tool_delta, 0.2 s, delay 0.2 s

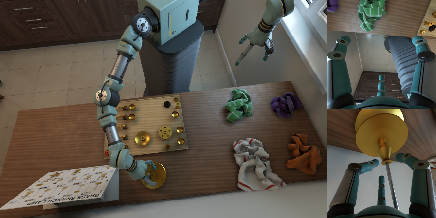R -90 891 0, 47 83 -30, 88 -40 25, 54, tips 0 -15 147, 39 23 147, -39 23 147. L 401 614 552, 0 100 0, -75 0 -66, 142, tips 0 82 147, 71 -41 147, -71 -41 147. Base. Camera 1010, -2 92 39, 100 2 0

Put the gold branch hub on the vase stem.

R521476436500500500501t500499500i500501500m501500500 L499500500500500500500 B500500500
